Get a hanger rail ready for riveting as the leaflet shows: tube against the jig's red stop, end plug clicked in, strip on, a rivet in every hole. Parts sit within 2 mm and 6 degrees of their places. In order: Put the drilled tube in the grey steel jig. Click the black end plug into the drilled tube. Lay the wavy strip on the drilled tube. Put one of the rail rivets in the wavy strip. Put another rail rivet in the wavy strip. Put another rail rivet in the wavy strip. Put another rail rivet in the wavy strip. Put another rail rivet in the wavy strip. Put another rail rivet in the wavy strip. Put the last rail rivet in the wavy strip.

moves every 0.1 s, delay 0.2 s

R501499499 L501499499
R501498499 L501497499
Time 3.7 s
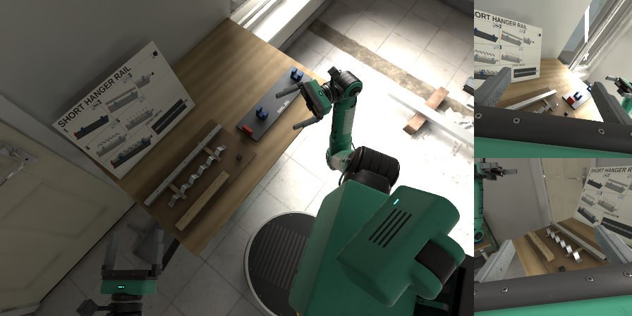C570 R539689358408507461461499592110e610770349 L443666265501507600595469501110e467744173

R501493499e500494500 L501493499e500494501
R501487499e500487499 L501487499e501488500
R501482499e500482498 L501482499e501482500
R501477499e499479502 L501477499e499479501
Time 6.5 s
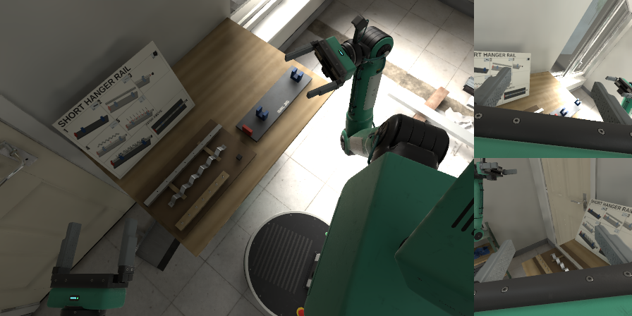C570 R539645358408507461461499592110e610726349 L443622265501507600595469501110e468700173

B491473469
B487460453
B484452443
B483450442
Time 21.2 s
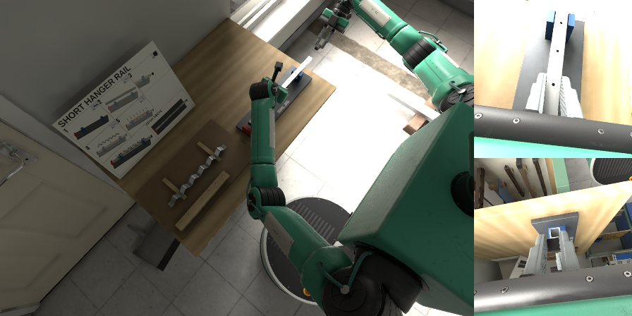C570 R589731461454571446576500435018e659687408 L549738412546570555576500435019e524709289

L496505495
L495501494
L496500495
L498500497
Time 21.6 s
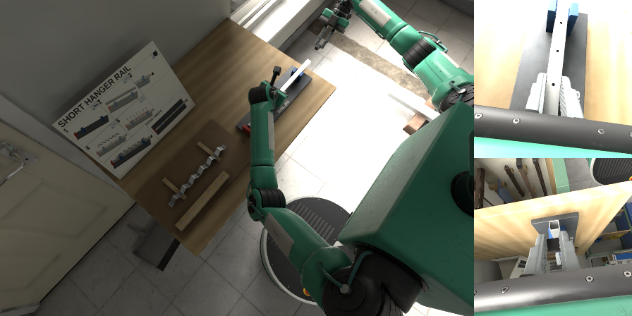C570 R589731461454571446576500435018e659687408 L548741411547569555576500435019e524710288

hold
hold
L498500497
L497500496
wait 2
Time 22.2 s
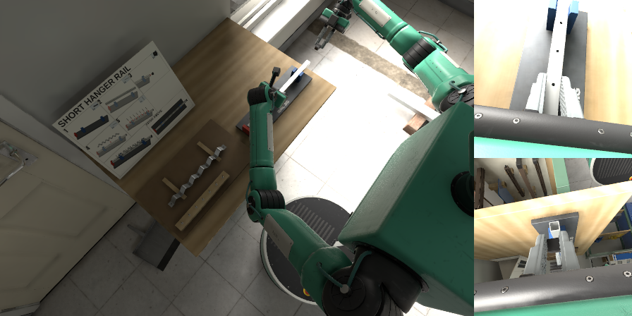C570 R589731461454571446576500435018e659687408 L547741411547569555576500435019e523711287

hold
R497507495 L498499497
R495516491 L499499498
R493521489
R492521489
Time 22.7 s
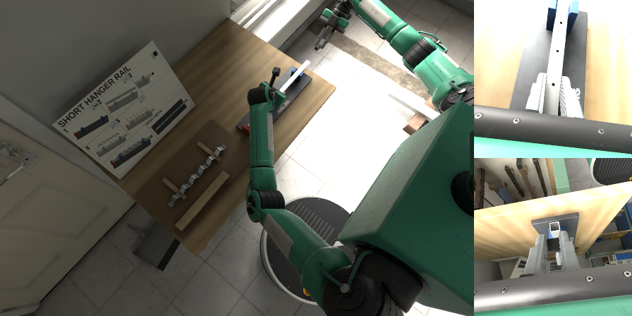C570 R588733460454571446576500435018e658687408 L547741411547569555576500435019e523711287

R492517489500500500500
R494510491
R494504491500500500500
R494500491
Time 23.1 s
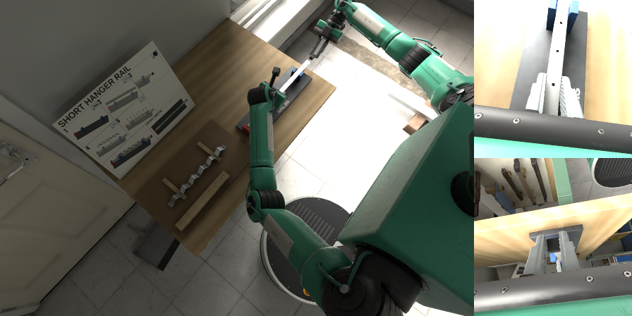C570 R585742456454571446576500435018e657691406 L547741411547569555576500435019e523711287

R495498492
R496498493
R497498495
hold
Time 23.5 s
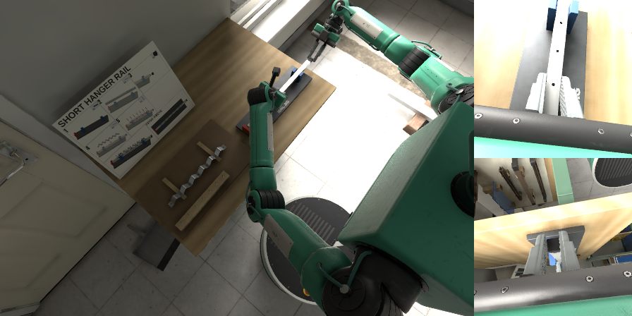C570 R583743453455571446576500435018e658693404 L547741411547569555576500435019e523711287

hold
R497498495
R495498492
R494498491
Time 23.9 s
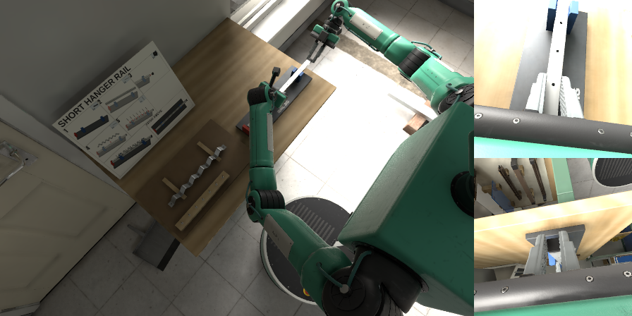C570 R582743452455571446576500436018e658693404 L547741411547569555576500435019e523711287

R495498491
R495498491
hold
hold
